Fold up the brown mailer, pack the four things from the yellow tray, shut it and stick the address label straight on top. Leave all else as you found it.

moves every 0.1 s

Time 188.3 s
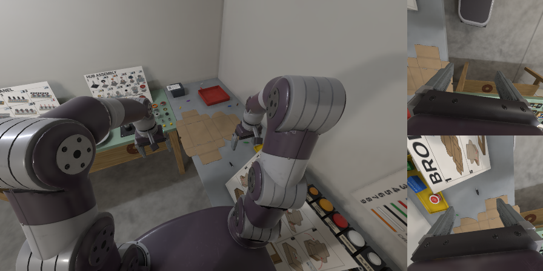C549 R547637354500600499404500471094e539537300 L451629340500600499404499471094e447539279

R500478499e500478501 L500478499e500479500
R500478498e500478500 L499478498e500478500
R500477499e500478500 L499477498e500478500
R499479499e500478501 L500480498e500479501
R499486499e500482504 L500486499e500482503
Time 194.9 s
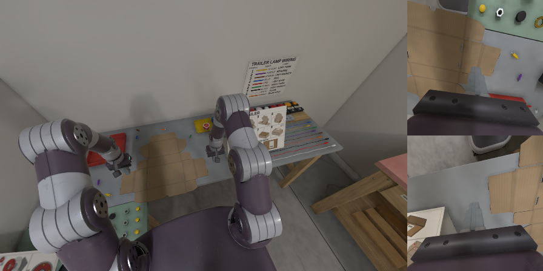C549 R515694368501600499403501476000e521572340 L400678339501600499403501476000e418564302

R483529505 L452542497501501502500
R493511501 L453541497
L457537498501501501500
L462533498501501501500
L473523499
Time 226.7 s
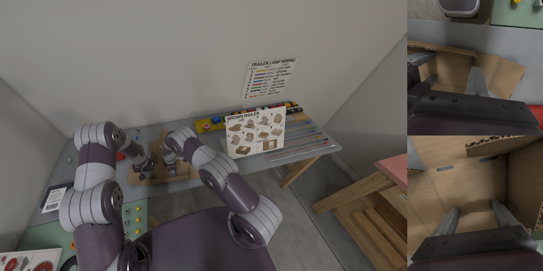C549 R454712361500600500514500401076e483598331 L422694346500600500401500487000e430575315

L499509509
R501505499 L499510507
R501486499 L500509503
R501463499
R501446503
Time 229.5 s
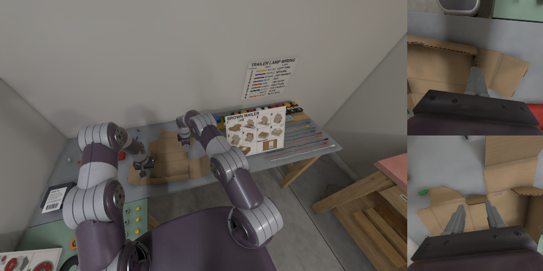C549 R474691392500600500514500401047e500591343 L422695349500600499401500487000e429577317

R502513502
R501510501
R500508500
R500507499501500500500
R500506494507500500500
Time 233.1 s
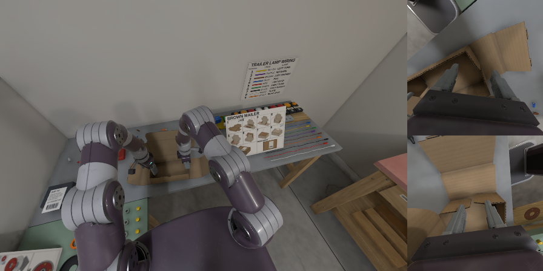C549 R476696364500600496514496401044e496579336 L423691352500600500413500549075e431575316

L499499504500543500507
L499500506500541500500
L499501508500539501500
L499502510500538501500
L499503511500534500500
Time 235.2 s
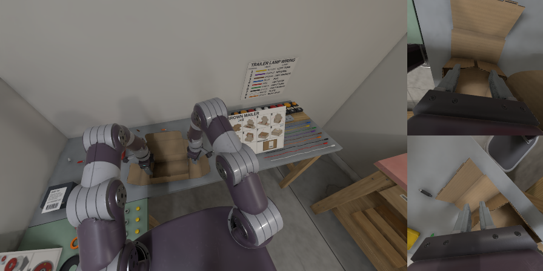C549 R491691366498600498451497413022e506572337 L422695357499600501487498599066e430580319

R535502506502538500500
R534502506501538500495
R533503506501538499500
R533505507501537499494
R529514505501531499500
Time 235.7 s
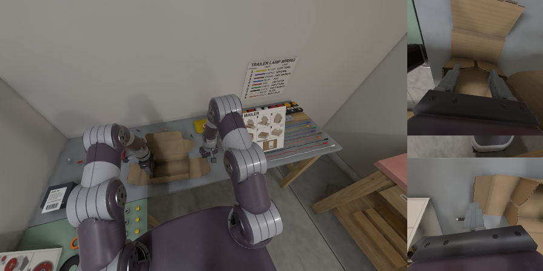C549 R507692368498600502409499458000e517571341 L421695357499600501487498599066e430580319

R522525504501524500500
R512532503501514500500
R504533502501505499500
R500525501
R499514500
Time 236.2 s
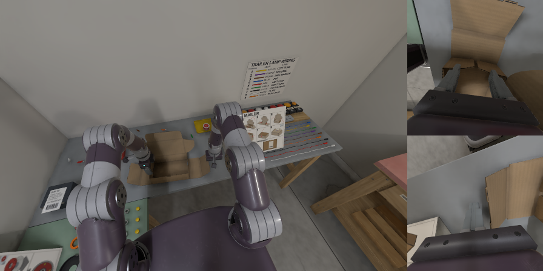C549 R515705370500600503401500487000e520582347 L421695357499600501487498599066e430580318

R499505500
R499502501
R499501501500500500500
hold
hold
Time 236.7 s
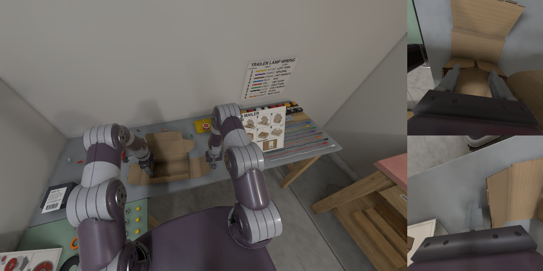C549 R515708370500600504401500486000e520583347 L421695357499600501487498599066e430580319

R486497499499499505516
R474494499499499510528
R475492500501499511500
R481494499504499510516
R485495499506499508500
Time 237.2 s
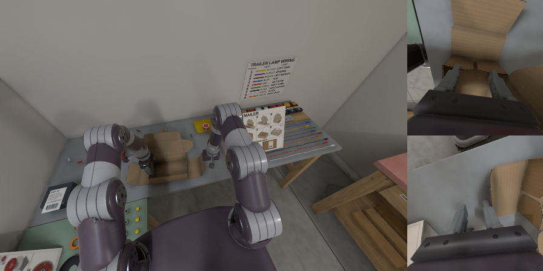C549 R507704370486599506402487485039e520581344 L421695357499600501487499599066e430580319

R486494498506499508523
R484487497503498510500
R480480497500498511509
R473480496498497513500
R466484496498497515500
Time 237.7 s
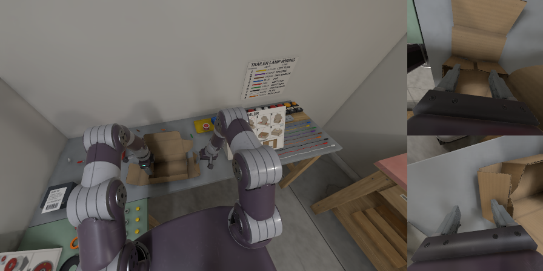C549 R500698368471595510405473483070e522578335 L421695357499600501487499599067e430580319

R460490495498498515500
R458495495498498512490
R459499495498499508500
R461501496499499504483
R468503498500500499500
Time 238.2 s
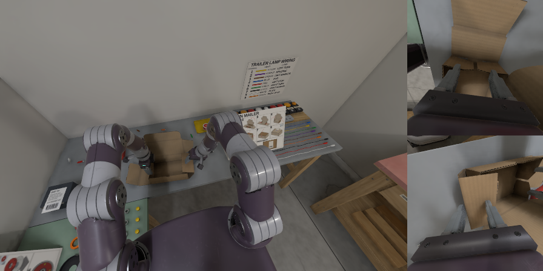C549 R478694365453588505413454481043e516581333 L422695357499600501487499599066e430580319

R477505501501501494497
R487510503502502488500
R495513505502502484500
R499513506502502485500
R500511506502502488497
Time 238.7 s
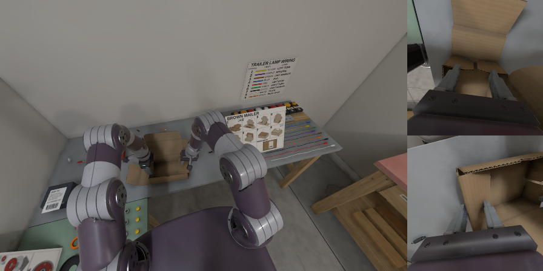C549 R472699367471595509405473482041e504581335 L422695357499600501487499599066e430580319

R500510505502502490505
R501511505503502490492
R502513506507502492500
R503513507511502493492
R503509507513502494500
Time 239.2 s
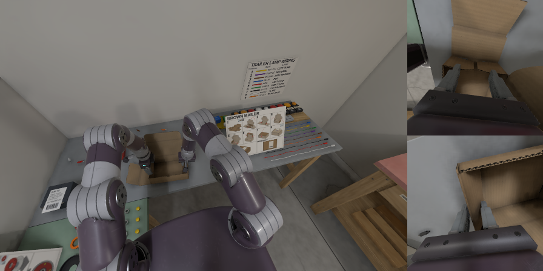C549 R473703369485597518402488484029e496582336 L422695357500600501487499599066e430580319

R502508505513502494497
R503508505514502494500
R505508504513502494492
R506508504513501496500
R505508504512501499490
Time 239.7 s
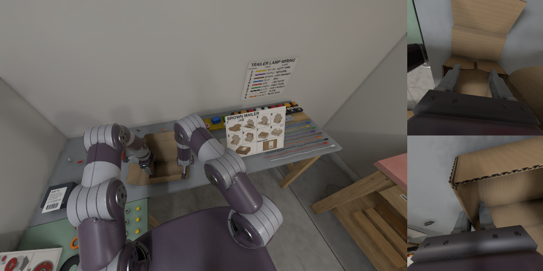C549 R473705371493592539401499485022e489585333 L422695357500600501487499599066e430580319

R505508503512501501500
R504507503511501501492
R504506502507500500500
R504507501502500499500
R504511501
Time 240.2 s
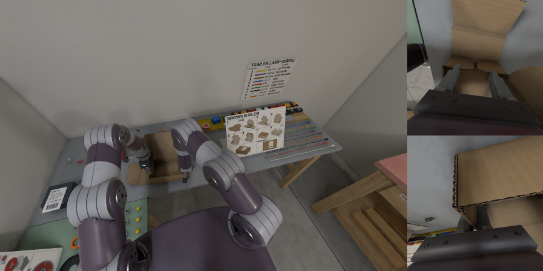C549 R474705372491583555401499485014e487589332 L422695357500600501487499599066e430580319

R504515500499500499494
R504517500
R504519500499501499507
hold
hold
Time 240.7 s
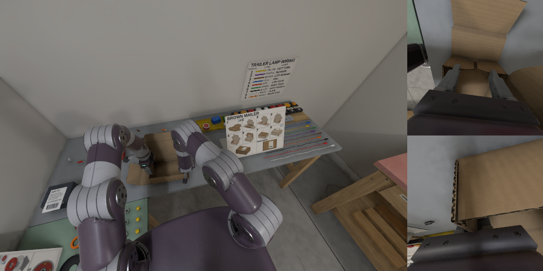C549 R474708372492585553401500486014e486591333 L422695358499600501487499599066e430580319

R503511502
R503511502502500500500
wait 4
R502511502
R501512501
R500513501
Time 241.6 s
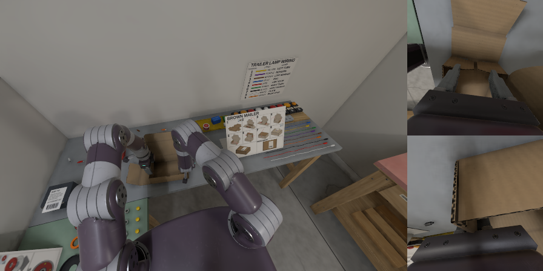C549 R474709372492585552401499486014e486591333 L421695358499600501487499599066e430580319

R499514501
hold
hold
R501512502504500495511
R503512502504500491515
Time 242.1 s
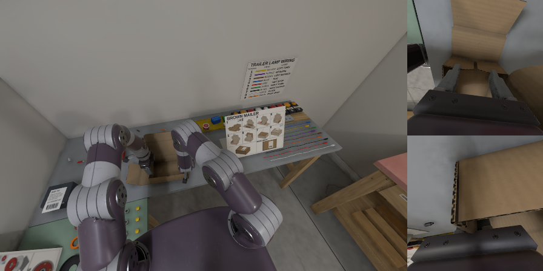C549 R473709372492585552401499485014e485591333 L421695358499600501487499599066e430580319

R504511502504501491500
R503510502505501493500
hold
hold
hold
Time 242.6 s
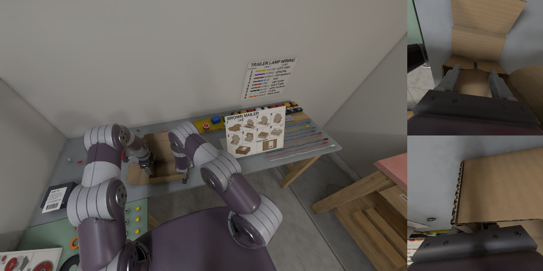C549 R475709372500585553402510484029e484592332 L421695357499600501487499599066e430580319

hold
R501510502 L501496499499498499500
L501485499499494499489
L489483499500482499500
L476490496501470499487
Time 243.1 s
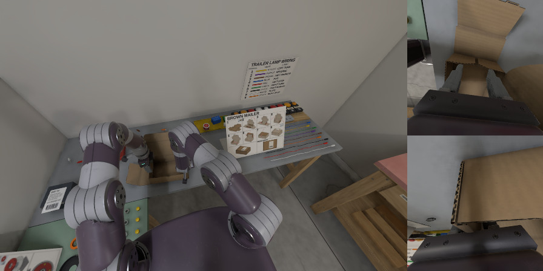C549 R475709371500585552402510484029e484591331 L422691357500600500481500598055e430576317

L467498496501464499500
R500510502 L464502496500462499488
L465502496500461499500
L465502496501461500488
L465502496501462500500
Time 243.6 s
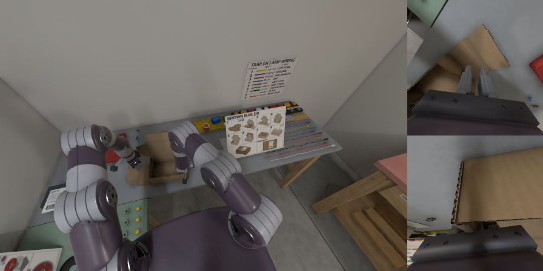C549 R475709372500585553402510484029e484591331 L403690354501600502420499560019e419578314

L465503495501462499490
L466503496501462499500
L467505496500463500492
L471515497500469500500
L478525497500476500500
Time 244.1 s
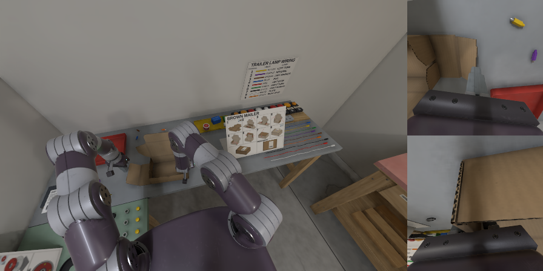C549 R475709372500585553402510484029e484591331 L386693352500600503400500499000e409583312

L487533499500486500500
L495533500
L500526500
L501514501501500501500
L501506501
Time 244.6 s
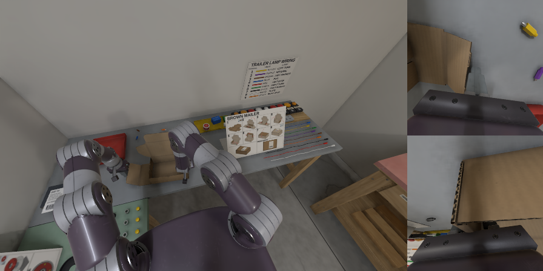C549 R475709371500585553402510484029e484591331 L383707351500600503401500486000e405594314

hold
hold
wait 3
L499501501
hold
L499501502
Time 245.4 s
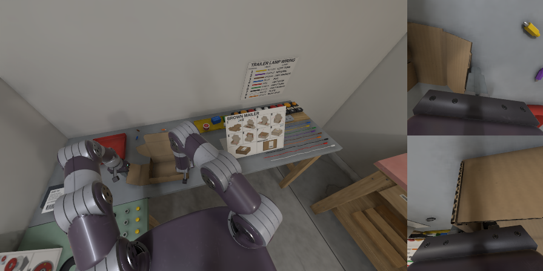C549 R475709372500585553402510484029e484591331 L383707352499600504401500486000e405594314

hold
hold
hold
L507498503500500495516
L515494505502501490540
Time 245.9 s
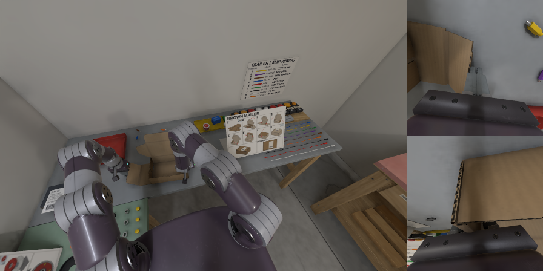C549 R475709372500585553402510484029e484591331 L384707352501600504401502486003e405595314

L521489506508501487500
L527491504512502487529
R501510502 L523486503510502488500
L523480502505502487510
L527480503502502485500
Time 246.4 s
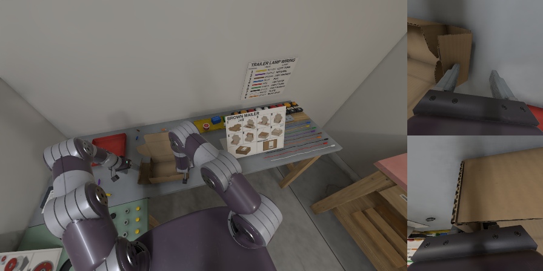C549 R475709372500585553402510484029e484591331 L396697355525595517404527490070e404587310

L533485505502503484500
L539491506502503486500
L541495507502502489490
L540499507501501493500
L537501508500501496476
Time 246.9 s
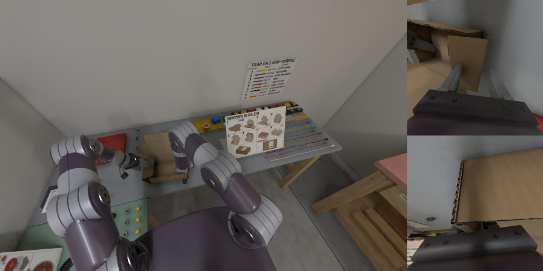C549 R475709372500585553402510484029e484591331 L416694357543588519411545494046e409586312

L530504508500500500500
L521506508499499505497
L511511507498498511500
L503514507497498516496
L498516507497498518500
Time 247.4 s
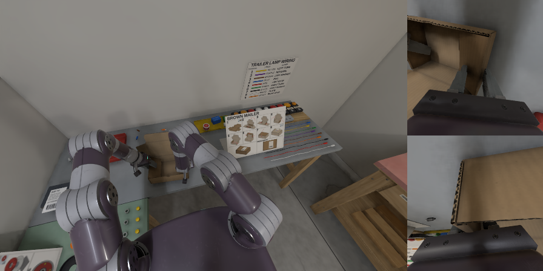C549 R475709372500585553402510484029e484592332 L423698361527595517405529491038e419585316

L497518508498497519497
L496514508503496518500
L496508507507496515496
L495505505509497514500
L495505504510497514500
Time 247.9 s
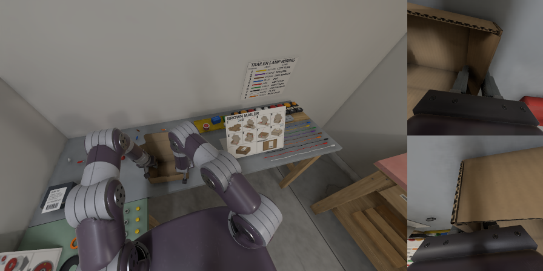C549 R475709372500585553402510484029e484591331 L421703363499597526401503486032e428585319

L494504503510496515500
L493504503509496514493
L493505503510498509500
L494507503512500503490
L495508502514502499500
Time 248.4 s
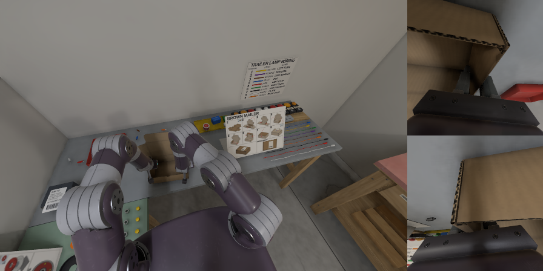C549 R475709372500585553402510484029e484592332 L419704365484589542402491482025e433588316

L496508502513502498490
L497509502508502497490
L498509501503503496490
L499509501500502497500
L498509500
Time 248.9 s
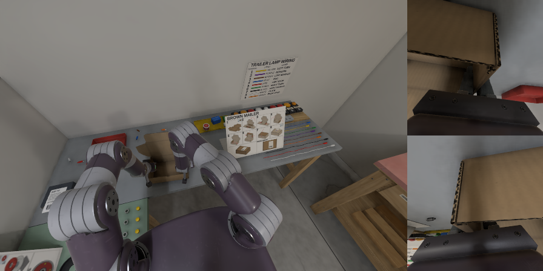C549 R475709372500585553402510484029e484592332 L419705366493584555401500486014e429591312

L498512500
L498515500499500500494
L498518500
L498519500499500500508
L498517499
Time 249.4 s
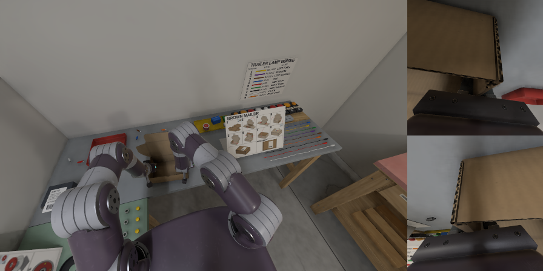C549 R475709372500585553402510484029e483592332 L419708366492584554401500486014e428594313

hold
hold
hold
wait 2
L497511500501500504512
R501509502503501500506 L496512500501500508515
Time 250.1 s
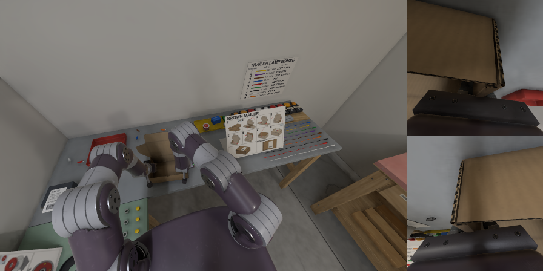C549 R475709372500585553402510485029e483592332 L418709365491585552401498486015e429594313

R499504502503501506500 L496512500501500507500
R497497502502501512512 L497511500501500505503
R496491502501501516500 L497511500502500504500
R495486500499500516500 L498508501503500503510
R497481497492499509500 L501497501503499498500
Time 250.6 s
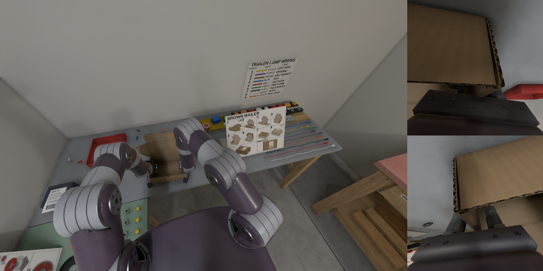C549 R474706372486584552401493486042e489588333 L417709365484584551401490486040e432594313

R500479495485498502500 L504485501502498494500
R502476494482498498500 L503477499496498494500
R505475491481498497497 L502475494489499495500
R506476491483498496500 L501478492486500496500
R505477492484497496500 L500480493485500497500
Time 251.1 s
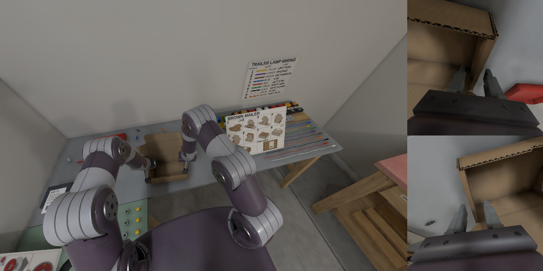C549 R474694368483595526402487486039e498574331 L419699362491591540401497485042e431584310

R503479492487498496500 L500481494484500497500
R504480491492499494500 L501479493483501496500
R508481491497500492500 L500474490485501496500
R508482492500500492500 L499469485490501497500
R506486493500500493500 L499471485494500498500
